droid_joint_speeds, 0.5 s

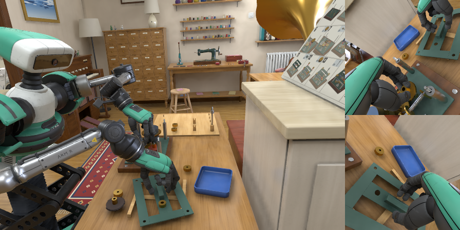R joints 85 68 -60 108 72 -66 21, 595 -262 37, 0 0 -100, 95 32 0, 29, tips 15 25 125, 23 69 125, 6 69 126, -10 40 66, -21 39 60. L joints 118 26 -90 114 60 -77 72, 519 -58 83, 9 0 -100, -93 35 -9, 5, tips 15 -35 124, 24 -54 125, 7 -57 125, -10 -43 56, -22 -42 50. Torso joints 114. Base. Camera 690 -790 435, -8 94 -33, 100 7 -6

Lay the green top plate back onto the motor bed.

[0.00, 0.00, 0.00, 0.00, 0.00, 0.00, 0.00, 0.70, 0.000, 0.000, 0.000, 0.000, 0.000, 0.000, 0.000, 0.000, 0.000, 0.000, 0.000, 0.000, 0.000, 0.000, 0.000, 0.00, 0.01, 0.00, 0.00, 0.00, 0.01, -0.01, 1.00, 0.001, 0.002, 0.002, 0.000, 0.000, 0.000, 0.000, 0.002, -0.002, 0.000, 0.000, 0.000, 0.000, 0.000, 0.000, 0.000, 0.000, 0.000, 0.000]
